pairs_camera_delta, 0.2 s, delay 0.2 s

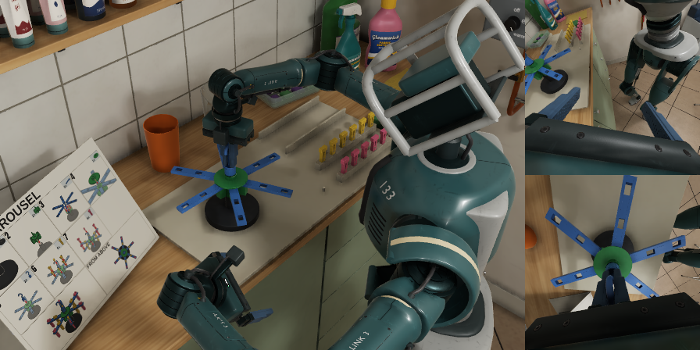R -79 -34 1486, 1 78 63, 91 26 -33, 7. L -23 210 1178, 53 8 84, 48 79 -38, 110. Base. Camera 1091, 0 -78 -63

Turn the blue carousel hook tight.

R: position x=-1 y=+0 z=+0 rotation rx=+0.0 ry=+4.6 rz=+4.4 grip=-7 | L: position x=+0 y=+0 z=+0 | base forward=+0 left=+0 turn_left=+0.0
